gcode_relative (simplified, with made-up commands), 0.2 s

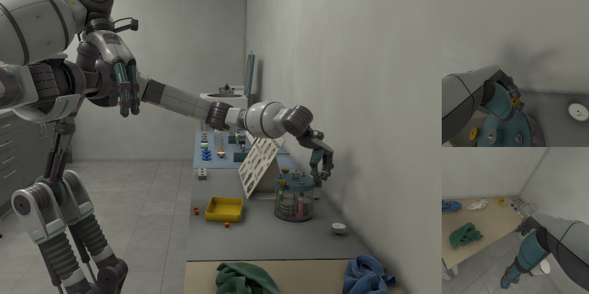R 460 -387 1298, -1 1 -100, 75 -66 -1, 119, tips 21 -14 152, 30 130 154, 6 130 155. L 892 259 967, 1 0 -100, -55 -83 -1, 18, tips 22 -39 153, 33 -76 154, 9 -79 154. Base. Camera 953 -1176 1417, -29 93 -24, 95 30 1

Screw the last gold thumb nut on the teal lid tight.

T2 G91 G1 X-0.8 Y-0.1 Z-0.1 A0.3 B0.1 C-23.3 S3.4
T2 M100 (thumb) 0.0 -1.1 -0.2
T2 M100 (middle) -0.6 1.2 -0.6
